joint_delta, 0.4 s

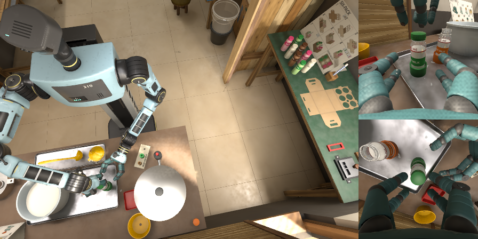R joints 92 24 -113 90 -88 68 127, 476 -75 156, 0 0 -100, -48 88 0, 36, tips 19 -26 131, 19 26 131, -19 26 131, -19 -27 131. L joints -10 16 -44 91 -140 -13 -124, 423 -36 80, 79 -60 -12, -60 -80 1, 71, tips 19 44 131, 19 -43 131, -19 -43 131, -19 43 131. Torso joints 764. Base. Camera 592 319 1192, -35 7 -93, 19 98 0

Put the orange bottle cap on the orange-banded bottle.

R501499500502500500502500t500500500i500500500m500500500r500500500 L500502498500500497502499t500500500i500499499m500500500r500501500 B498506484
